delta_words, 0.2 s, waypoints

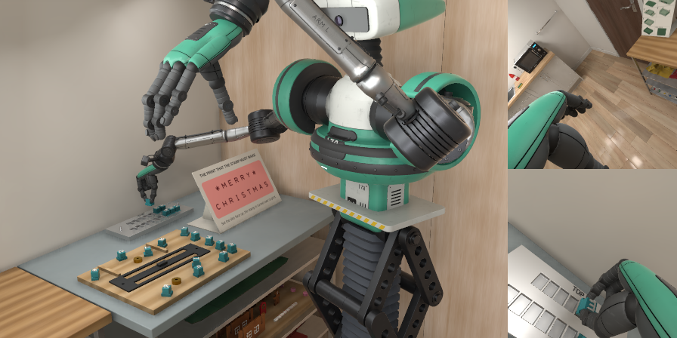R -387 641 1775, 0 100 -1, -84 0 54, 5, tips 16 32 124, 16 59 125, 7 44 63, -10 43 56, -22 42 51. L -87 153 721, 0 100 0, 84 0 54, 96, tips 15 12 123, 21 -106 124, 4 -106 125, -13 -107 122, -28 -104 102. Base. Camera 728, -1 29 96, 100 3 0

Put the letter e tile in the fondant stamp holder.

R down 19 away 13 cw 4 close 5t502516495i502485494m500500500r500500500l501500500 L near 1 B500500500
